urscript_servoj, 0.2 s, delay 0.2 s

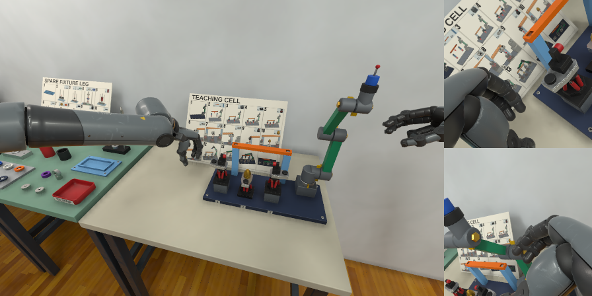R joints 39 51 6 95 95 -78 42, 629 -243 332, -10 86 -50, 99 12 1, 54, tips 17 12 123, 27 82 125, 6 82 125, -13 40 67. L joints 99 85 -108 108 85 -36 32, 639 288 146, 0 0 -100, -96 28 0, 35, tips 17 -21 124, 26 -73 125, 6 -72 125, -13 -40 66. Torso joints 538. Base. Head 17 33. Camera 136 26 552, 80 24 -55, 29 -96 0
servoj([0.6748, 0.8919, 0.1107, 1.6563, 1.6572, -1.3565, 0.7284]) # right
rq_move(112) # right
set_thumb([0.017, 0.012, 0.123]) # right
set_index([0.027, 0.082, 0.125]) # right
set_middle([0.006, 0.082, 0.125]) # right
set_ring([-0.013, 0.040, 0.067]) # right
servoj([1.7343, 1.4789, -1.8788, 1.8815, 1.4846, -0.6291, 0.5592]) # left
rq_move(162) # left
set_thumb([0.017, -0.021, 0.124]) # left
set_index([0.026, -0.073, 0.125]) # left
set_middle([0.006, -0.072, 0.125]) # left
set_ring([-0.013, -0.040, 0.066]) # left
set_torso([0.538])
set_base([0.000, 0.000, 0.0000])
set_head([0.2895, 0.5800])

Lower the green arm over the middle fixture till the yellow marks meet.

servoj([0.7739, 0.8297, 0.1381, 1.6053, 1.6853, -1.2646, 0.9081]) # right
rq_move(111) # right
set_thumb([0.017, 0.011, 0.123]) # right
set_ring([-0.013, 0.040, 0.066]) # right
servoj([1.7036, 1.4923, -1.8844, 1.8715, 1.4861, -0.5954, 0.5265]) # left
rq_move(163) # left
set_index([0.026, -0.072, 0.125]) # left
set_base([0.000, 0.000, -0.0001])
set_head([0.2871, 0.5819])
